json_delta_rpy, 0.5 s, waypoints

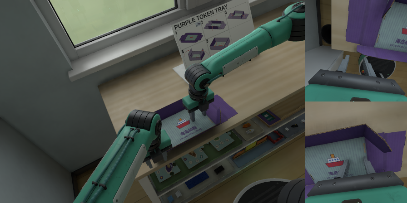R 509 164 14, 0 0 -100, -1 -100 0, 44. L 400 403 54, 1 0 -100, -2 -100 0, 44. Base. Camera 110 440 633, 67 -17 -72, -42 -89 -18

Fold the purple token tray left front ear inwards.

{"right": {"position": {"x": -0.1, "y": -0.5, "z": -8.8}, "rotation": {"roll": 0.1, "pitch": 0.2, "yaw": 0.0}}, "left": {"position": {"x": 70.8, "y": -18.6, "z": -12.3}, "rotation": {"roll": -0.2, "pitch": 0.0, "yaw": 0.0}}, "base": {"forward": -0.4, "left": -0.4, "turn_left": 0.0}}
